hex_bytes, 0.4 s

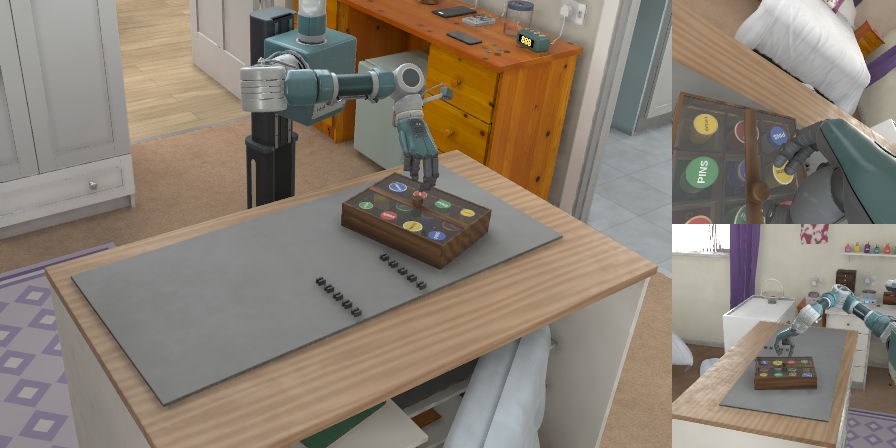R 224 830 1566, -2 100 -1, 35 -1 -94, 34, tips 15 23 124, 24 71 125, 6 72 126, -10 41 61, -22 40 54. Base. Camera 1913, 2 52 85, 100 -4 0

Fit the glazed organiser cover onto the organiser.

7F0805586800800800A3B8008008007F37FF8008008008008017F38217FA81682A800800800
